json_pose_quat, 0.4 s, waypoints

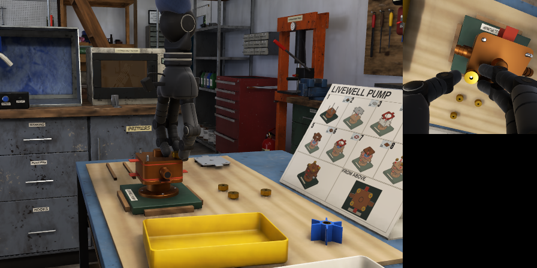R 581 -26 136, 0 0 -100, -7 100 0, 27, tips 0 -26 177, 15 24 178, -15 24 178. Base. Camera 152 -927 331, 47 87 -16, 88 -47 1
{"arm": {"position": [0.581, -0.026, 0.136], "rotation": [0.001, -0.037, 0.999, 0.001], "gripper": 0.027, "thumb": [0.000, -0.026, 0.177], "index": [0.015, 0.024, 0.178], "middle": [-0.015, 0.024, 0.178]}, "base": [0.000, 0.000, 0.000]}

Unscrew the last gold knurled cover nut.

{"arm": {"position": [0.580, -0.024, 0.135], "rotation": [0.001, 0.343, 0.939, 0.001], "gripper": 0.028, "middle": [-0.015, 0.025, 0.177]}}
